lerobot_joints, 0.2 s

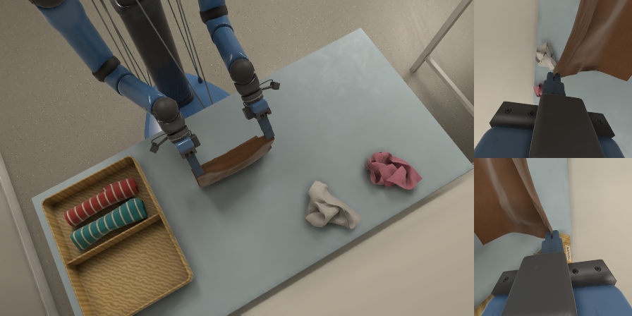R joints -20 -2 114 -18 -63 -68, 564 -101 200, 78 0 -63, 63 0 78, 2. L joints -10 -4 116 -9 -61 -80, 567 161 201, 78 0 -63, -63 1 -78, 2. Torso joints 759. Base. Camera 932 -107 1318, -29 12 -95, 49 87 -4
{"right_j1.pos": -20.5, "right_j2.pos": -2.3, "right_j3.pos": 113.8, "right_j4.pos": -18.0, "right_j5.pos": -63.3, "right_j6.pos": -68.4, "right_grip.pos": 2, "left_j1.pos": -9.9, "left_j2.pos": -4.4, "left_j3.pos": 116.2, "left_j4.pos": -8.9, "left_j5.pos": -61.4, "left_j6.pos": -79.9, "left_grip.pos": 2, "t1.pos": 758.9, "forward.pos": 0.0, "left.pos": 0.0, "turn_left.pos": 0.0}

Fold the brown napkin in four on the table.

{"right_j1.pos": -19.3, "right_j2.pos": 0.4, "right_j3.pos": 108.7, "right_j4.pos": -17.0, "right_j5.pos": -61.5, "right_j6.pos": -68.9, "right_grip.pos": 0, "left_j1.pos": -9.4, "left_j2.pos": -1.8, "left_j3.pos": 111.0, "left_j4.pos": -8.6, "left_j5.pos": -59.3, "left_j6.pos": -80.1, "left_grip.pos": 0, "t1.pos": 758.9, "forward.pos": 0.0, "left.pos": 0.0, "turn_left.pos": 0.0}
